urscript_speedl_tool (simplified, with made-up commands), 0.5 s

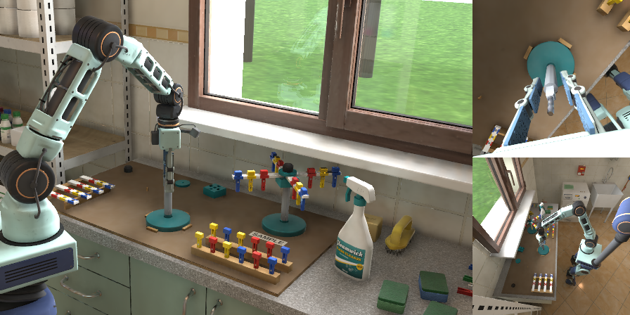R -185 650 1601, 0 100 0, 23 0 -97, 40. Base. Camera 1695, 1 33 94, 100 -4 0

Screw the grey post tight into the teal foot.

speedl(in_tool([0.000, 0.000, -0.001, 0.00, 0.01, -0.70]), a=5)
rq_move(181)
set_base([0.000, 0.000, 0.000])
